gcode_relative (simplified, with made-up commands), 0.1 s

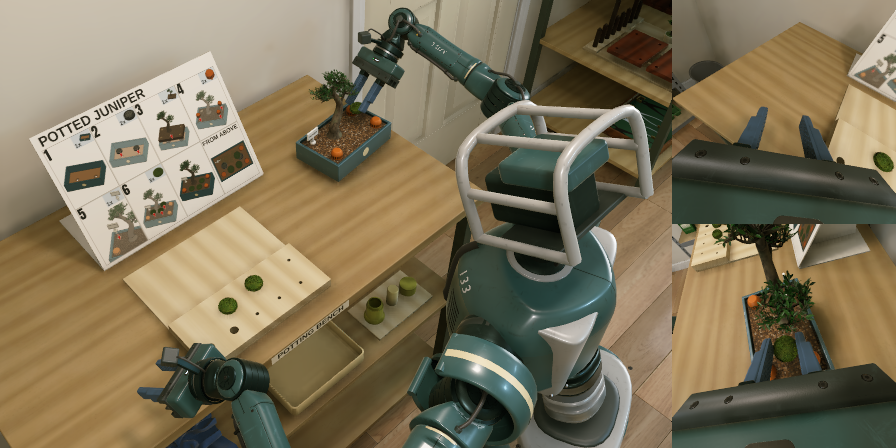R 550 -431 929, 22 69 -69, 95 -31 -1, 31. L 529 371 925, 84 7 -53, 8 -100 0, 45. Base. Camera -12 762 1957, 31 -60 -74, -89 -46 0

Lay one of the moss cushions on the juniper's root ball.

T1 G91 G1 X1.0 Y-0.2 Z-0.3 A0.0 B0.0 C0.0 S29.1
